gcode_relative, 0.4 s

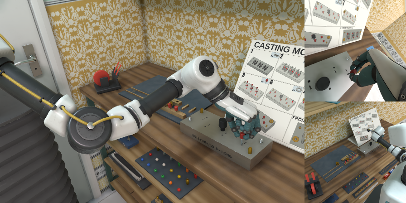R 460 -648 85, 2 -6 -100, 34 -94 7, 7, tips 15 35 124, 24 57 125, 6 58 125, -10 41 60, -22 40 54. Base. Camera -99 -854 522, 63 61 -48, 65 -75 -10

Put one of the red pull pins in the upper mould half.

G91 G1 X0.5 Y-0.1 Z-5.7 A0.0 B0.0 C0.0 S0.0
